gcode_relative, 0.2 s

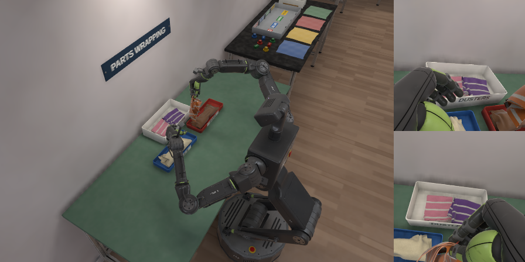R 543 -66 348, -9 41 -91, 94 -26 -22, 0, tips 13 39 125, 21 53 126, 4 51 126, -13 46 122, -28 49 109. L 519 119 241, 0 -83 -56, -100 -1 1, 57, tips 15 -11 125, 21 -83 125, 4 -83 125, -13 -84 122, -27 -85 109. Base. Camera -171 995 1407, 38 -57 -73, -84 -54 -1

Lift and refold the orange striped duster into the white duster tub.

T1 G91 G1 X-1.2 Y0.4 Z-0.2 A-2.3 B-0.1 C-2.6 S0.0
T2 G91 G1 X-2.2 Y-2.8 Z-2.8 A-0.7 B-0.4 C0.1 S57.2
